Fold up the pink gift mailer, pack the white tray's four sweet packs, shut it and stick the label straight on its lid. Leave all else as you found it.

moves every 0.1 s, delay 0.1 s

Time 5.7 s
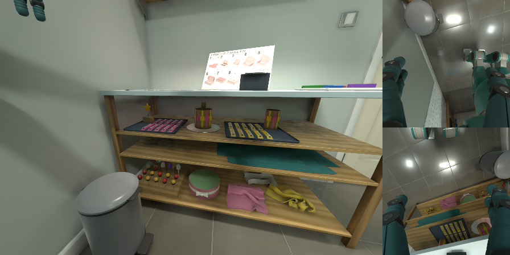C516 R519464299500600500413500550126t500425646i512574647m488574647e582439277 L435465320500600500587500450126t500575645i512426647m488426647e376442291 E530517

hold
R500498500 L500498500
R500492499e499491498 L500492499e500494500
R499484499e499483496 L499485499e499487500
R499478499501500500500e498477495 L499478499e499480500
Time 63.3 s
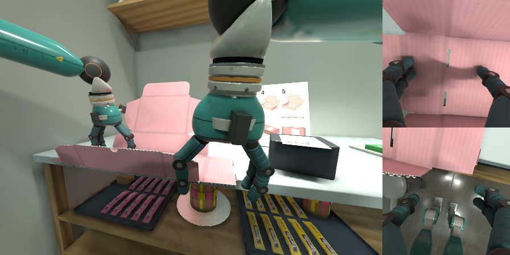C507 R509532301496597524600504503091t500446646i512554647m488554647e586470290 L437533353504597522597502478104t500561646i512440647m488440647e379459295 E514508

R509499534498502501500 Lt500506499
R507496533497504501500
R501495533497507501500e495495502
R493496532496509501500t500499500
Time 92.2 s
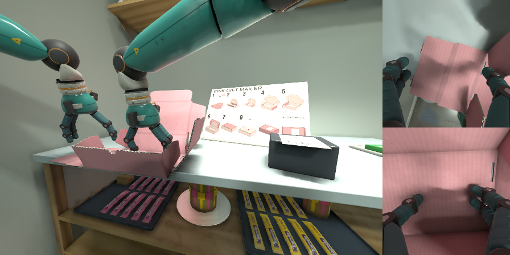C507 R469533342508598520597497477077t500453645i512547647m488547647e526462291 L412523357499595531600500501120t500570645i512432647m488432646e371453279 E514508

L477500508494501500500
Rm500507500 L494501504
Rt500491500
hold
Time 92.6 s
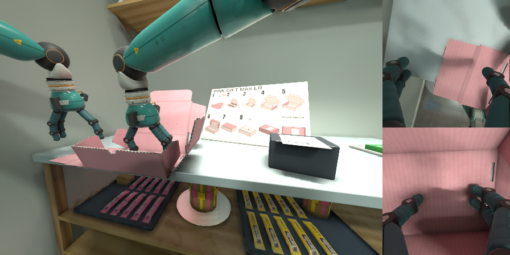C507 R469533342508598520597497477077t500453645i512547647m488547646e526462291 L404523359500597524600500500120t500570645i512432647m488432646e371453280 E514508

hold
hold
Rm500507501 L499503503
L499504504
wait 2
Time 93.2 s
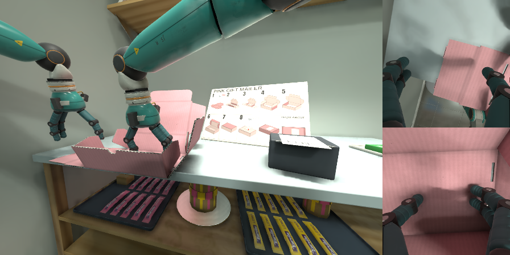C507 R469533342508598520597497477077t500453645i512547647m488547646e526462291 L404524360500597524600500500120t500570645i512432647m488432646e371453281 E514508

L499502502
hold
L497499499499499500500
L490490489499498499500
Rt500492501 L488484481496495497500
L497491483490484490500
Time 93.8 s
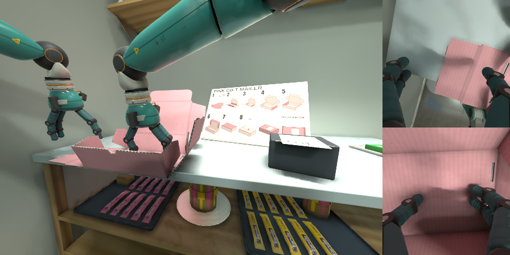C507 R469533342508598520597497477077t500453645i512547647m488547646e526462291 L401520356500597523600499502120t500570645i512432647m488432646e369452275 E514508

L510502490484475484500
L516508495481471482500
L518510496481470482500
Rt500491501 L518510495481470481500
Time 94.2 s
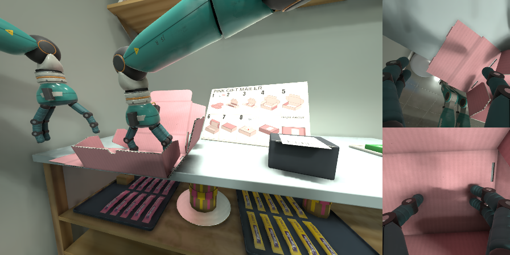C507 R469533342507598520597497477077t500453645i512547647m488547646e526461291 L406520351518598503590483540120t500570645i512432647m488432646e371453280 E514508

L518510495481470481500
L517511495481470482500
Rm500507501 L518511495481470482500
Rt500491500 L518511495482471481500
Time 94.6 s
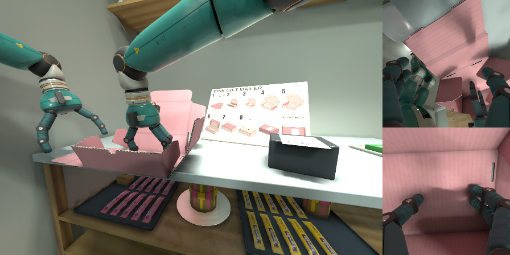C507 R469533342507598520597498477077t500453646i512547647m488547646e526461291 L415524347545589491557480580120t500570645i512432647m488432646e372455283 E514508

L517511494482470481500
L517511494481470482500
L515509495483474484500
L509506498491485490500
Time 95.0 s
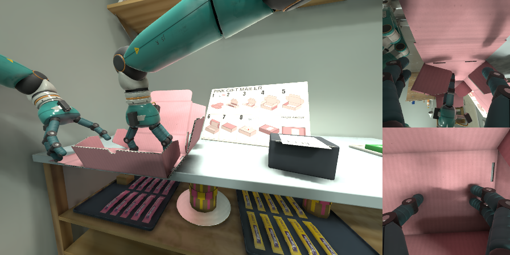C507 R469533342507598520597497477077t500453646i512547647m488547647e526461291 L422527345568573493518493598120t500570645i512432647m488432646e371456281 E514508

hold
Rt500491500
L499502501
Rm500508501 Lm500499500
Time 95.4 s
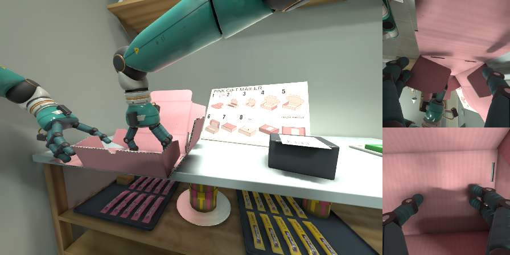C507 R469533342508598520597497477077t500453646i512547647m488547647e526461291 L424528344575567497504499600120t500570645i512432647m488432646e370456280 E514508

Lt500507497i500493497m500492497
L500502502499500500500t500519491i500481492m500480492
Lt500528484i500471485m500471486
Lt500526483i500472484m500473484
hold
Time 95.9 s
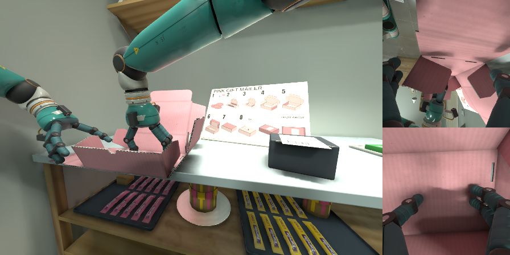C507 R469533342508598520597497477077t500453646i512547647m488547647e526462291 L425528344575567497504500600126t500586638i512416640m488415640e370456280 E514508

hold
hold
hold
Rt500492500 L506512502500501497500
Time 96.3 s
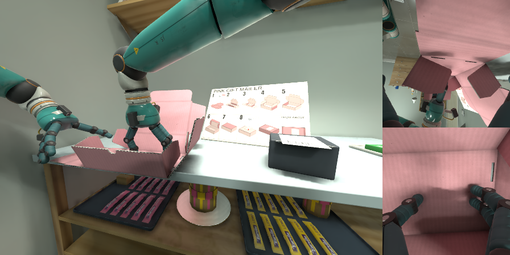C507 R469533342508598520597497477077t500453646i512547647m488547647e526462291 L425528344574567497504500600126t500602626i512398629m488399630e370456280 E514508

L514521503500501495500
L520519501
Rt500492500 L520512501500500499500
Rm500508500 L516506506
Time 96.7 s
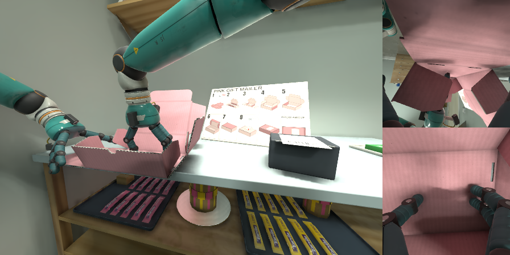C507 R469533342508598520597497477077t500453645i512547647m488547647e526462290 L432534343577563496505500600126t500602626i512398629m488399630e372460284 E514508

L509504514
L505503519500501500500
L504502519499502499500
L506502512499506499500
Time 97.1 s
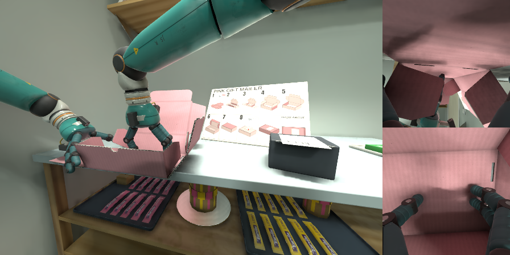C507 R469533342508598520597497477077t500453645i512547647m488547646e526462291 L435535349578563495507500600126t500602626i512398629m488399629e374463289 E514508

L509502505500510500500t500499500i500501500m500501500
L510501501500511500500t500499501i500501501m500499500
L509499499500509499500t500496503i500504503m500499500
L507497499499505497500t500498502i500501501m500502502
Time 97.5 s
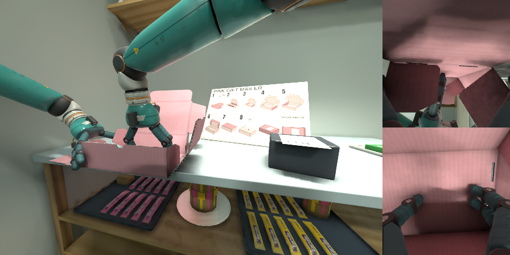C507 R469533342508598520597497477077t500453645i512547647m488547646e526462291 L438535350577562484520500598126t500601626i512399629m488398629e377465293 E514508

L504495499499502496500t500497503i500502502m500506505
L503494498499501497500t500497502
Rt500491501 L502494499t500497502m500504503
L501495500i500502501
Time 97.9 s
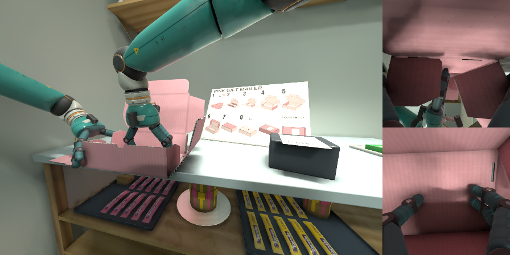C507 R469533342508598520597497477077t500453645i512547647m488548646e526462291 L439532348579559481523499597126t500599628i512400631m488400630e378466294 E514508

L500495500
Rm500507501 L500495500t500498501
L500496500t500498502i500501500m500502501
L500498500t500498502
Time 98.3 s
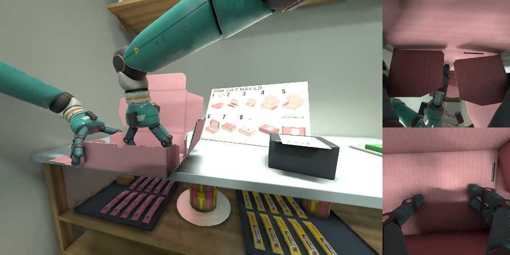C507 R469533342508598520597497477077t500453645i512547647m488547646e526462291 L439530348579559481524500597126t500597629i512403632m488402632e377465293 E514508

Rt500490501 Lt500498502i500501501m500502501
Lt500496503i500502501m500502501
Lt500495503i500503502m500502501
Lt500495504m500503502
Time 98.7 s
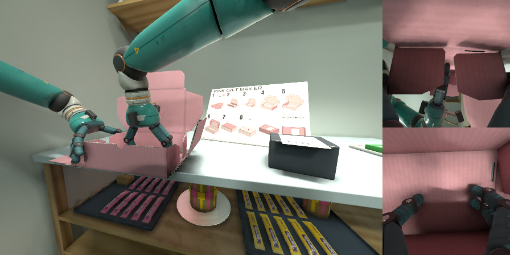C507 R469533342507598520597497477077t500453646i512547647m488547647e526461291 L439529347579559481523500597126t500596630i512404633m488403632e377464293 E514508

Rt500498500i500498500m500500501 Lt500495504i500503502m500503502
Rt500504500i500494500m500495500 Lt500495504i500503503m500504503
Rt500509500i500491500m500491500 Lt500494504i500505503m500505503
Ri500494500m500492500 L500502501499500500500t500494504m500506503
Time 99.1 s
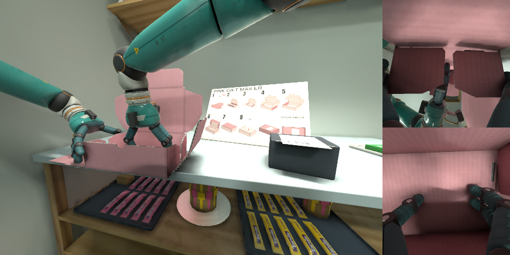C507 R469533342507598520597497477074t500454645i512542647m488548646e526462291 L439529348579559482523499597126t500593633i512408636m488406634e377464293 E514508

Rt500506500i500499500m500493500 Lt500494504i500505502m500506503
Rt500504501i500503500m500494501 Lt500491506i500506503m500508504
Rt500502501i500504500m500495501 Lt500491506i500506503m500507504
Rt500501501 Li500505502m500507504
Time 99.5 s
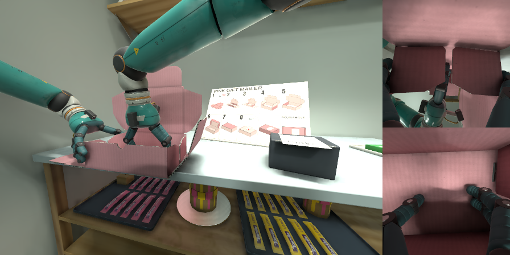C507 R469534342507598520597497477074t500454645i512542647m488549646e526462291 L439529348579559482523499597126t500588637i512415639m488412636e377464293 E514508

Ri500503500m500496501 Lt500493504i500505502m500506504
R501497501499500498500t500500501 Li500506503
R505488499499500497500i500502500m500497501 Li500506503
R508476499 Li500507503
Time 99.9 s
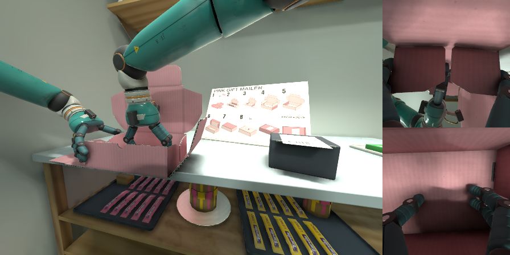C508 R470531341509598519597496477074t500454646i512544647m488545646e527460290 L439529347579558481523500597126t500587637i512416640m488412637e377464292 E514508

R509466497t500499500 Lt500494503i500508503
R508458498t500500499i500499500m500499500 Lt500495503i500508504m500505503
R507456498t500500499i500499500
R508457498500501501500t500501500 Li500509504m500504502
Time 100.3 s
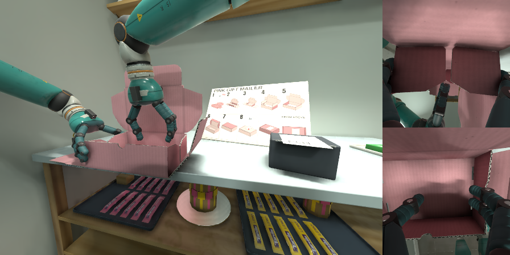C508 R473514340510598520597495477074t500454645i512545647m488545646e531450289 L439529347579559481523500597126t500588637i512417640m488412637e377464292 E514508

R513461497501501504500
R520467495502500509500t500500501i500501500
R527474492503500515500t500499500
R532479489505500520500t500498500m500501500
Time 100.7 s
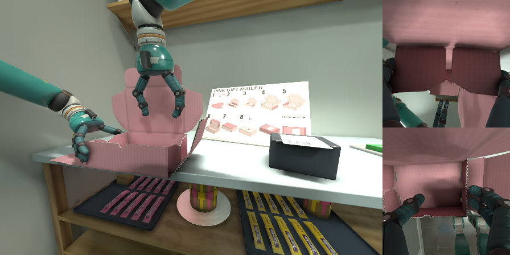C508 R481500338497597523597509477073t500454646i512545647m488545646e549439289 L439529347579559481523500597126t500588637i512418641m488413638e377464292 E514508

R536482488505500523500i500501500
R539484487505500525500t500499500
R539495489504498526500e585516479
R539509490502497526500e579529475
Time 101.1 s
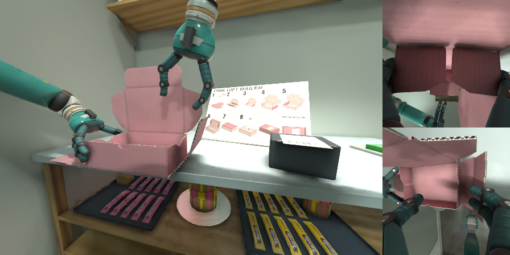C508 R496493333463588531587544480075t500453646i512545647m488545646e585441283 L439529347579559481523500597126t500588637i512418641m488413637e377464292 E514508

R539520492501496527500e573542471
R539526493500495527500 Lt500495503i500509504m500502501
R538528494500494527500
R533526495501495525500
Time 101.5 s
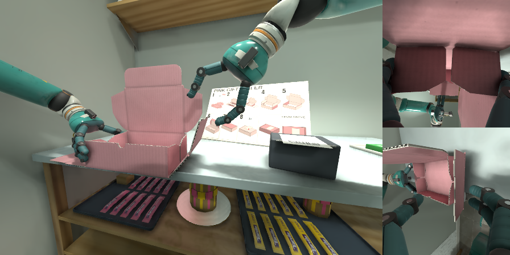C508 R512502329430566529565575486076t500453646i512545647m488546646e613461270 L439529347579559481523500597126t500588637i512418641m488413637e377464292 E514508

R517521499501498517500
R496514502501501507500
R477508506501503499500
R469504507501504494500
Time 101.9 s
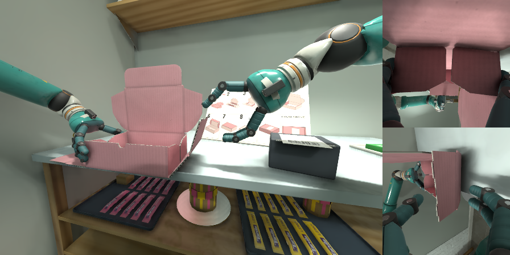C508 R512508330422555530553583487076t500453646i512545647m488546646e617470267 L439529347579559481523500597126t500588636i512418641m488413637e377464292 E514508

R478502504
R492500501500501498500
R500501501500500499500
hold
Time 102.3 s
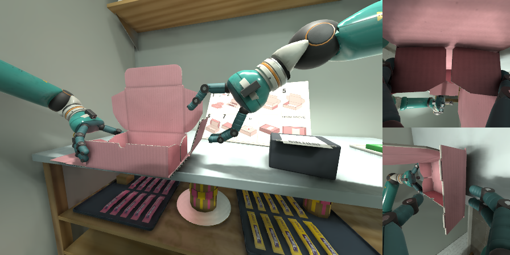C508 R507509331425558532557581486076t500453646i512545647m488546646e612466272 L439529347579559481523500597126t500588636i512418641m488413637e377464292 E514508

hold
R494497501498505501500t500497500i500503500m500503500
R489494501496511501500t500496500i500505500m500504500e491481506
R485493501496513502500t500495500i500506500m500506500e488480508
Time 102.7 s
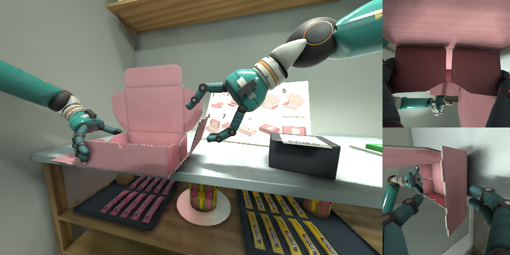C508 R505508331426558535556581482078t500452646i512547647m488547646e612465272 L439529347579559481523500597126t500588636i512418641m488413637e377464292 E514508

R485493502496512502500t500497500i500503500m500503500
R486494502496512502500t500495500i500505500m500505500
R486492502497512502500t500497500i500503500m500503500
R485492503499506502500t500495500i500505500m500505500
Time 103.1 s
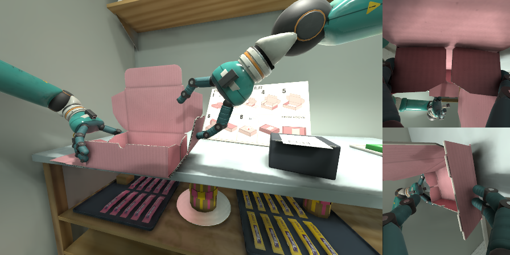C508 R499505332432558544549581468088t500447646i512552647m488552646e607460276 L439529347579559481523500597126t500588636i512418641m488413637e377464292 E514508

R484493504502497502500m500505500
R484494504507487501500
R484496504510482501500t500502500i500499500m500496501e491492505
R486496506508486501500t500502500i500497500m500492502
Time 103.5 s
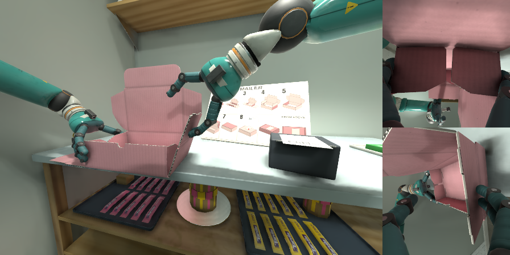C508 R493502333428555541551583477099t500443646i512557647m488561646e603460279 L439529347579559481523500597126t500589636i512418641m488413637e377464292 E514508

R488497506504493500500t500505500i500499500m500497501
R490500505501497499500t500507501i500495501m500494502
R490501504500499499500t500506500m500494501
R491502504500500499500
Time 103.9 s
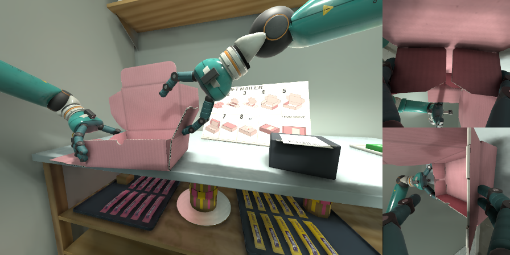C508 R489502335425555537554583486092t500449646i512557646m488560646e599457281 L439529348579559482523500597126t500589636i512418641m488412637e377464292 E514508

R491502504500500499500
R491503504500500499500
R489503504500500498500
R486504505499500497500
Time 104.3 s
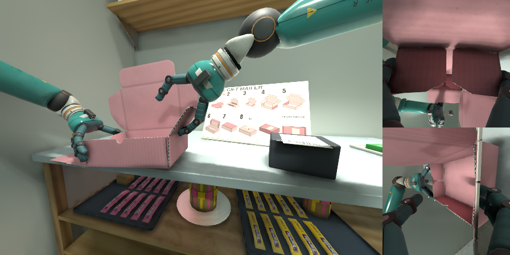C508 R485503336428559536558580485089t500452646i512557646m488559646e594456284 L438529348579559482522500597126t500590636i512418641m488412637e377464292 E514508

R483506505499499496500
R482508504499499496500
R482510504499500496500
R483510504500500497500 Lt500487508i500501501m500511507
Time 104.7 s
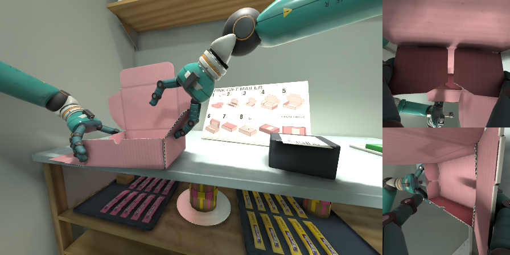C508 R481506337434566535565574483090t500452646i512558646m488561645e587455287 L437529348579559483522500598126t500592634i512420641m488410636e376464292 E514508

R485510504500500498500
R487508503 Lt500490507i500497499m500508506
R488505502500500501500 Lt500493505i500496498m500506504
R489503502
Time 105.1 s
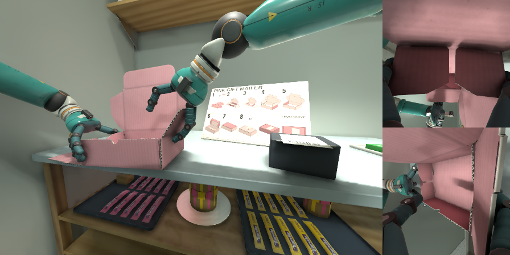C508 R480509338436569534568571482090t500452646i512558646m488561645e584455289 L436529348579559483521500598126t500594633i512417640m488408635e376464292 E514508

hold
hold
R490502502
hold
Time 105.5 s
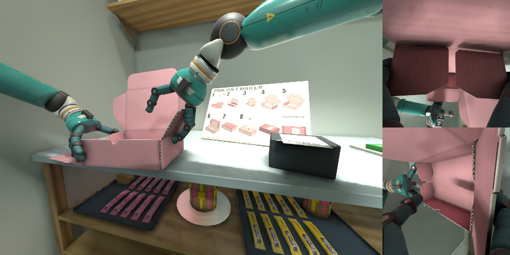C508 R479509338437570534568571482091t500452646i512558646m488562645e584455289 L437529348579558483521500598126t500596631i512415639m488407634e377464292 E514508

hold
hold
hold
hold
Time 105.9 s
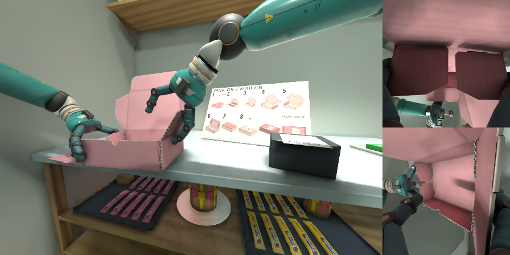C508 R479509338437570534568571482093t500452646i512560646m488563645e583455289 L437529348580558482521501598126t500596631i512415639m488407634e377464292 E514508

hold
hold
R494498501501499503500
hold
hold
